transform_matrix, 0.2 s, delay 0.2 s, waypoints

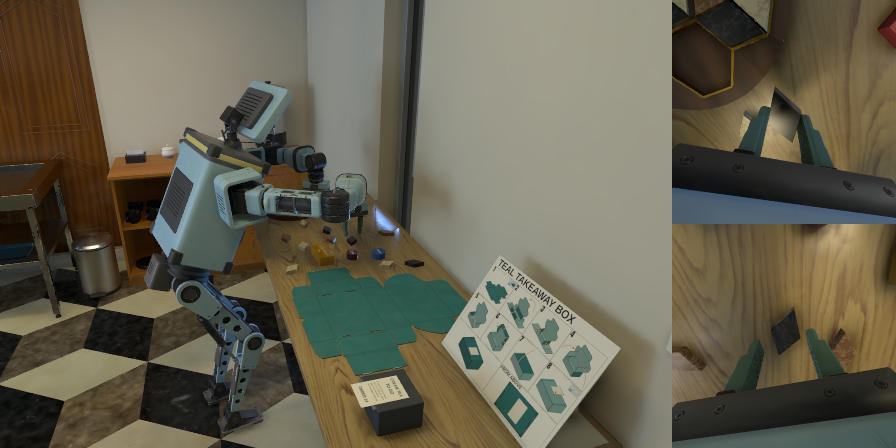R 481 -294 48, 0 0 -100, -99 11 0, 52. L 462 -27 71, 0 1 -100, 70 -71 -1, 35. Base. Camera -517 -1827 880, 47 79 -40, 86 -51 0
right matrix: -0.112 -0.994 0.000 0.481 -0.994 0.112 -0.003 -0.294 0.003 0.000 -1.000 0.048; gripper: 0.052
left matrix: 0.714 0.700 0.005 0.462 0.700 -0.714 0.012 -0.027 0.012 -0.005 -1.000 0.071; gripper: 0.035
base: 0.000 0.000 0.000

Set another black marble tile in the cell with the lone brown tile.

right matrix: -0.112 -0.994 0.000 0.481 -0.994 0.112 -0.003 -0.293 0.003 0.000 -1.000 0.048
left matrix: 0.595 0.803 0.003 0.457 0.803 -0.595 0.013 0.010 0.012 -0.005 -1.000 0.077; gripper: 0.025
base: 0.000 0.000 -0.001
